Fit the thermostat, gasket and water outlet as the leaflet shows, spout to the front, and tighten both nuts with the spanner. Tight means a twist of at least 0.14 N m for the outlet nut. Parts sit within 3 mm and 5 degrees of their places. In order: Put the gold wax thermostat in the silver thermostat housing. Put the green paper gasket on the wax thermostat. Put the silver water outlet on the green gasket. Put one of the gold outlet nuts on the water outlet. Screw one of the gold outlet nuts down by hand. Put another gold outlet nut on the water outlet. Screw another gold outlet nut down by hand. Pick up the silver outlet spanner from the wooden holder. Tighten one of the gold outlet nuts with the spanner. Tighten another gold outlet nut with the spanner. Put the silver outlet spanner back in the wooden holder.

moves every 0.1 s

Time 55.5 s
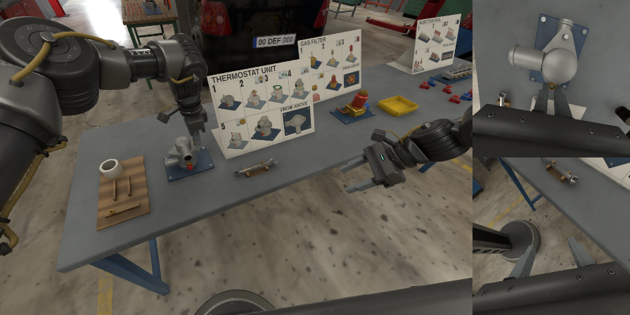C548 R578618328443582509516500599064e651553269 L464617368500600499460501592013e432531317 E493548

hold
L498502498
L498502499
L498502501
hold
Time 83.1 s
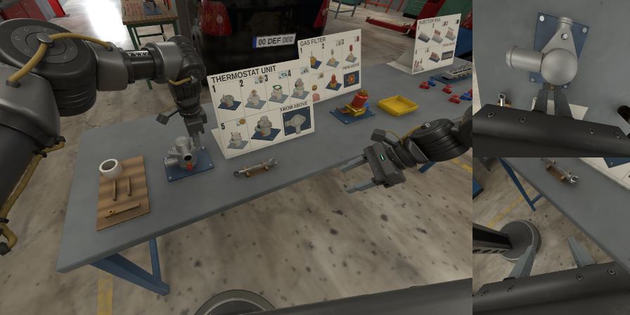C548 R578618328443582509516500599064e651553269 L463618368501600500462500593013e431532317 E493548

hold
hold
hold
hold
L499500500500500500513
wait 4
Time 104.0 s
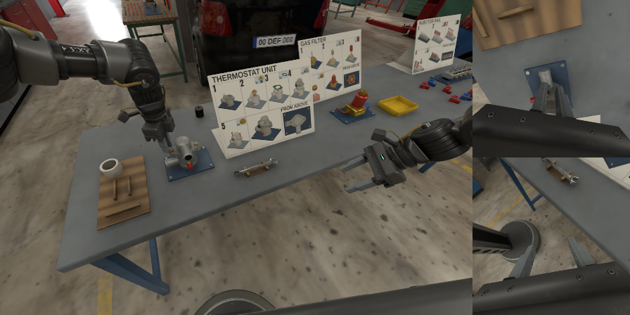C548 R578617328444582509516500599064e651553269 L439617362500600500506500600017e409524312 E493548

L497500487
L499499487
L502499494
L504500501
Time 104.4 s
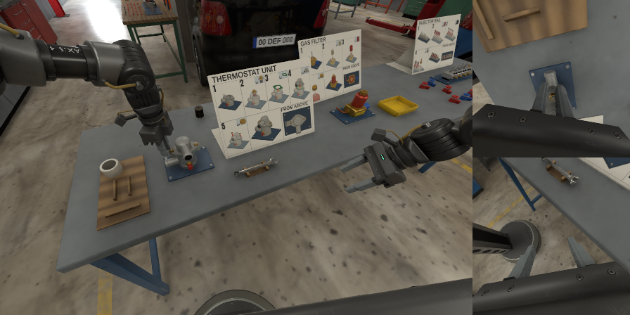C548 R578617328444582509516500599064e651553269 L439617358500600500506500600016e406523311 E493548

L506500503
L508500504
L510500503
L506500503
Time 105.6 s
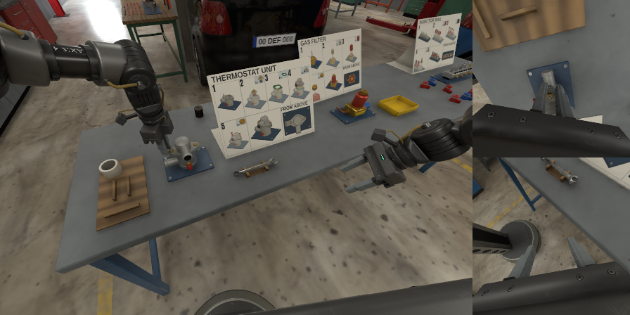C548 R578618328443582509516500599064e651553269 L438617358500600500506500600016e406523311 E493548

L502499494
L504500501
L505500504
L508500504
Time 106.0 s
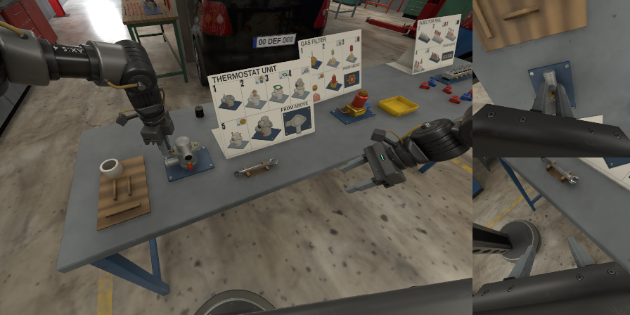C548 R578618328444582509516500599064e651553269 L439617358500600500506500600017e407523311 E493548

L509500502
L507500501
L502500501
L499500502
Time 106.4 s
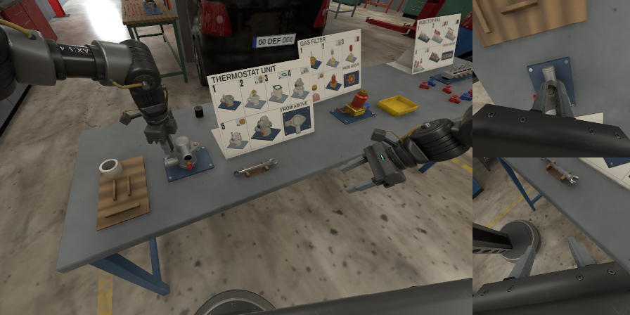C548 R578618328443582509516500599064e651553269 L441617359500600500506500600016e408523312 E493548

hold
hold
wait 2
L498499501
L496500503
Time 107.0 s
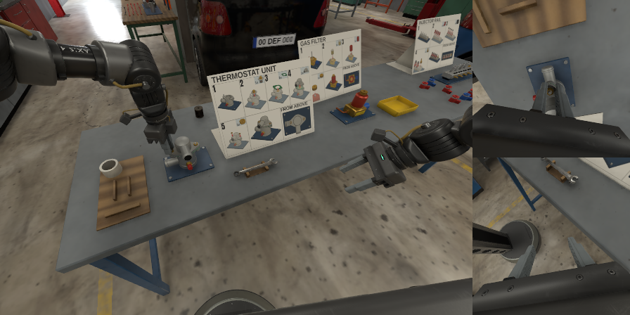C548 R578618328443582509516500599064e651553269 L441617360500600500506500600016e408523312 E493548

L495500504
L496500505
L497500507
L498500507
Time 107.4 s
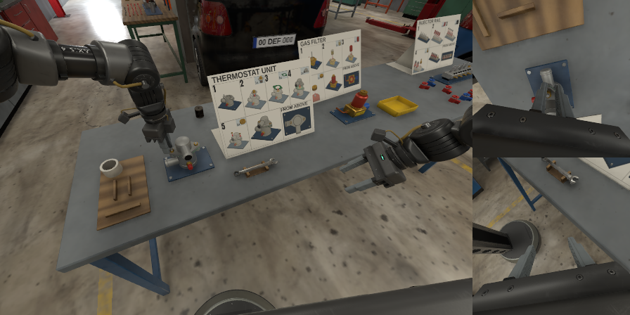C548 R578618328444582509516500599064e651553269 L439617361500600500506500600017e409524312 E493548

L498500497
L498499487
L499499487
L502499494
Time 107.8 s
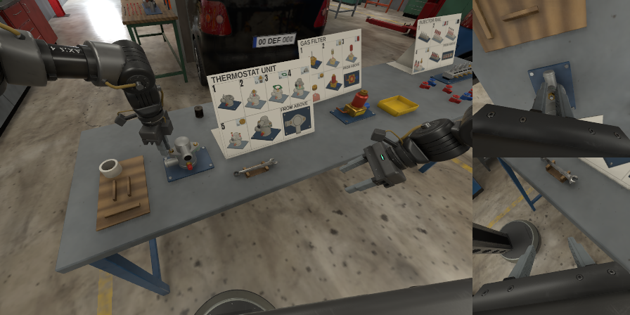C548 R578618328443582509516500599064e651553269 L438617358500600500506500600016e405523310 E493548

L504500501
L505501504
L508501504
L509500502
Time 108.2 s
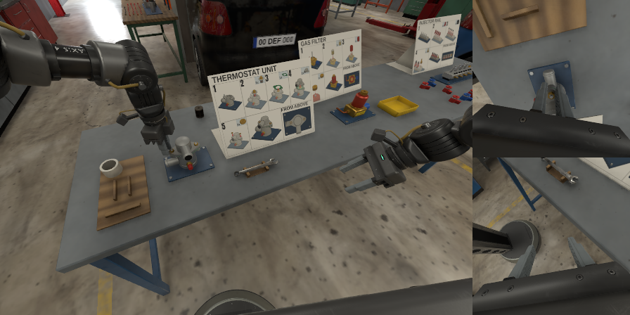C548 R578618328444582509516500599064e651553269 L439617359499600500505500600016e407523311 E493548

L508500502
L507500502
hold
hold
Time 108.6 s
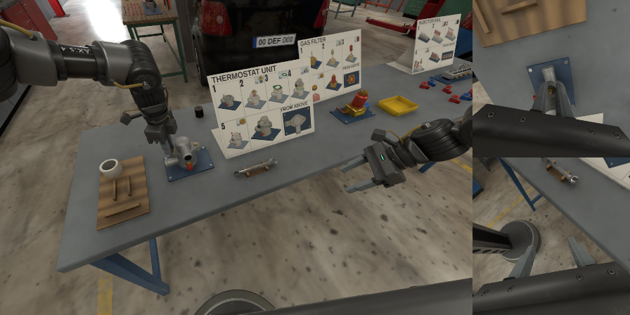C548 R578618328443582509516500599064e651553269 L441617359500600500506500600016e408524312 E493548

hold
L498500500
hold
L500499500
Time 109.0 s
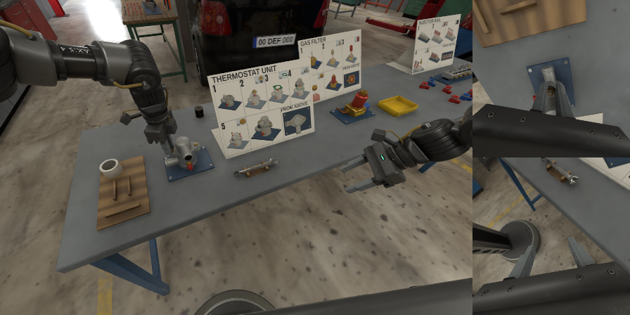C548 R578618328444582509516500599064e651553269 L441617360500600500506500600016e409524312 E493548

hold
hold
L501500500500500500493
L502500500
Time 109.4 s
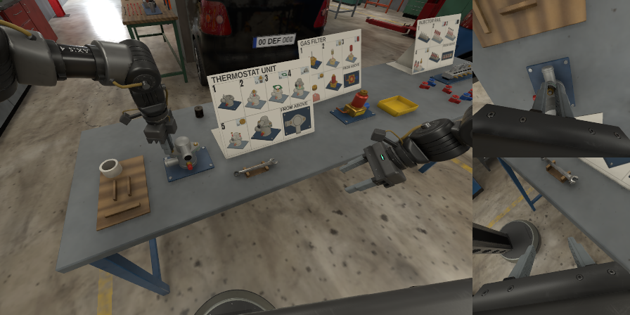C548 R578618328443582509516500599064e651553269 L441617360500600500506500600016e408524312 E493548

hold
L501500500500501500500
L501500500500503500500
L501500500500505500500
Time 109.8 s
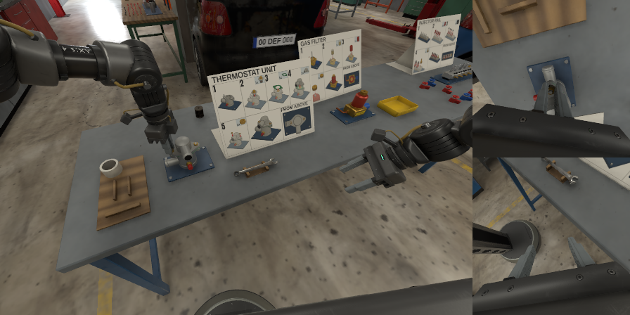C548 R578618328444582509516500599064e651553269 L442617359500600500507500600013e409524312 E493548

L500500500500500500500
hold
hold
hold
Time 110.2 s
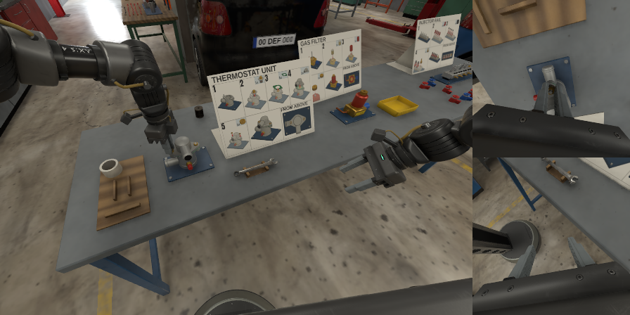C548 R578618328443582509516500599064e651553269 L442617359500600500507500600013e409524312 E493548

hold
L500500500500500500510
hold
hold
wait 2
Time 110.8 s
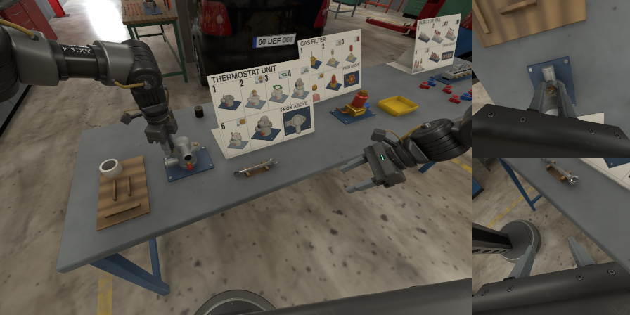C548 R578618328443582509516500599064e651553269 L442617359500600500507500600023e409524312 E493548

hold
L500499500
L499490499
L498479499500501500500
L495477496502507503500
L492483492505515506500
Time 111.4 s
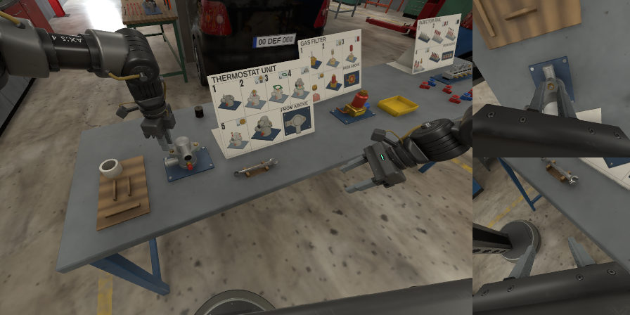C548 R578618328443582509516500599064e651553269 L441611359498600501511499599023e408519310 E493548

L490490490507520508500
L490493490507522509500
L491495489507522509500
L491495489507523509500e491490492
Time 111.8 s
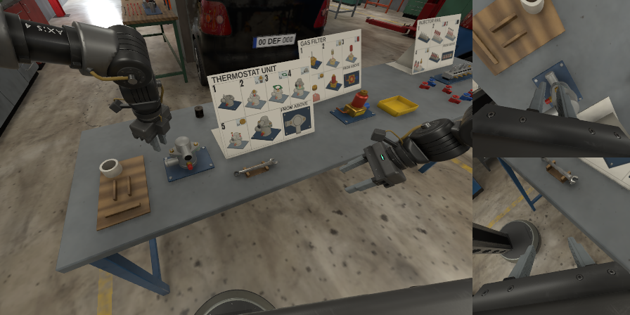C548 R578618328443582509516500599064e651553269 L437608355489598513540493591023e406512306 E493548

L491494490508523509500e489492492
L491494490508523510500
L492494490507523510500
L492494490507523509500
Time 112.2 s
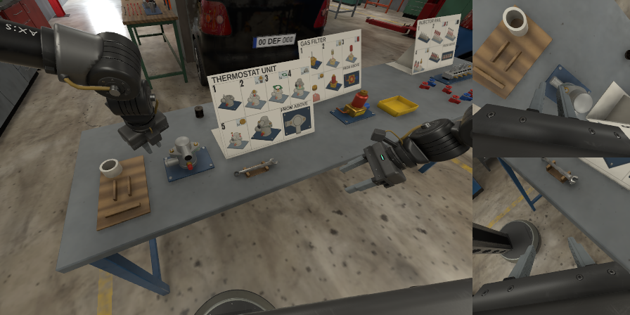C548 R578618328443582509516500599064e651553269 L433605351482594529569491572023e402509303 E493548

L492494490507523509500e485497492
L492494489507522509500e482502493
L493495490507522509500
L494495491507520508500
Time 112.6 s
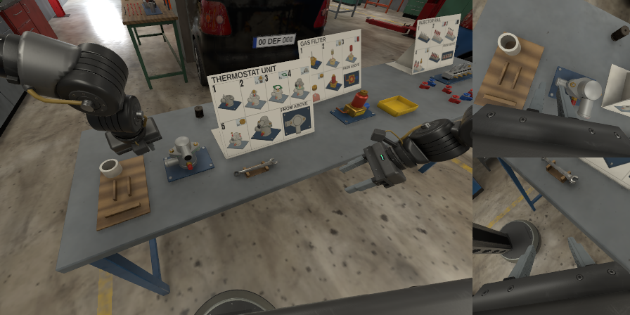C548 R578618328443582509516500599064e651553269 L430603346483588544589495545023e395508299 E493548

L495496493505516507500
L497497495504512505500
L498498497502507503500
hold
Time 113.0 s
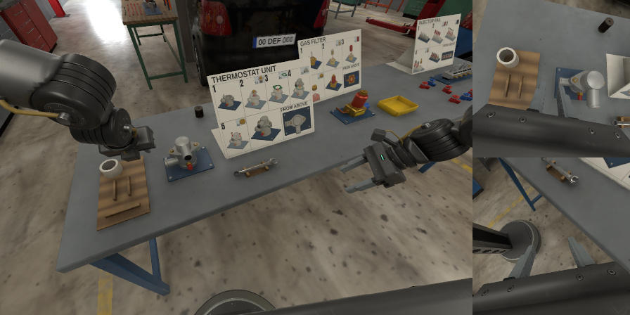C548 R578618328443582509516500599064e651553269 L429602344485584552596500528023e392507297 E493548

L500500500500500500500
hold
hold
hold
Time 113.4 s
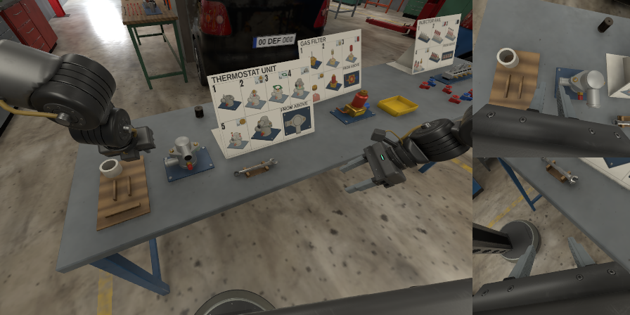C548 R578618328443582509516500599064e651553269 L429602344485584552596500527023e392507297 E493548

hold
B500500502
B500500511
B500500525
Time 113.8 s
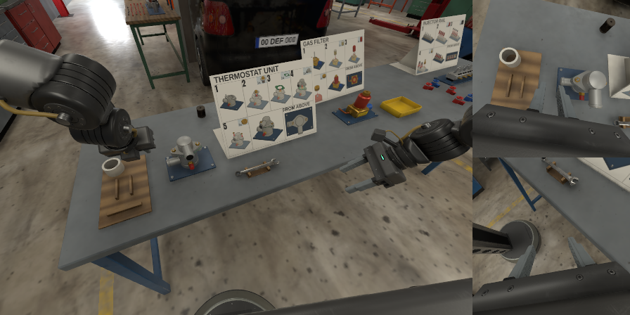C548 R578618328443582509516500599064e651553268 L429601344485584552596500528023e392507298 E493548

L498500499 B500500540
R497499501 B500500552
L497500500 B500500562
L498500500 B500500569
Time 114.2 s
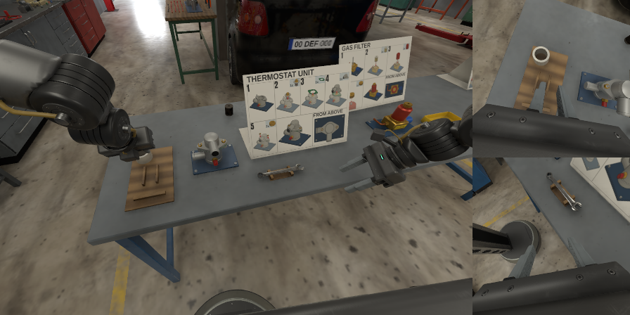C548 R578618328443582509516500599064e652553265 L428602344485584552596500528023e394507300 E493548

R499500500 B500500573
B500500573
B500500571
B500500566
